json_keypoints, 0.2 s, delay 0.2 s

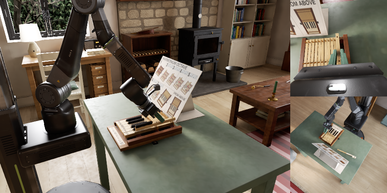R 482 -236 84, 62 -3 -78, -5 -100 0, 11. Base. Camera 14 -1006 581, 42 82 -39, 89 -46 -3
{"arm": {"points": [407.6, -231.9, 177.6, 482.9, -220.3, 83.7, 481.5, -251.3, 83.8]}, "base": [0.0, 0.0, 0.000]}

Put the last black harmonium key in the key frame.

{"arm": {"points": [406.6, -232.5, 163.2, 482.0, -226.0, 69.5, 481.2, -246.0, 69.6]}, "base": [0.0, 0.1, 0.000]}
